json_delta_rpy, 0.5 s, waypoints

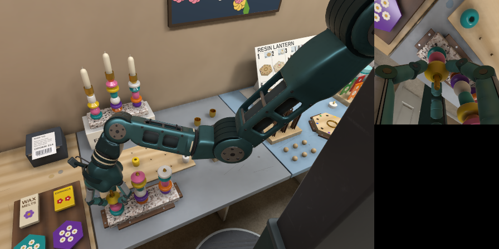R 92 484 106, 0 -1 -100, 61 -79 1, 33, tips 0 -25 151, 22 12 152, -22 13 152. Base. Camera -283 315 730, 73 -7 -68, -7 -100 3

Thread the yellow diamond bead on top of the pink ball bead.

{"arm": {"position": {"x": 0.0, "y": 0.3, "z": -14.5}, "rotation": {"roll": 0.5, "pitch": -0.1, "yaw": 0.0}, "grip": 0.13, "thumb": {"thumb_x": 0.0, "thumb_y": 8.0, "thumb_z": -3.0}, "index": {"index_x": -12.0, "index_y": -5.0, "index_z": -5.0}, "middle": {"middle_x": 12.0, "middle_y": -5.0, "middle_z": -5.0}}}
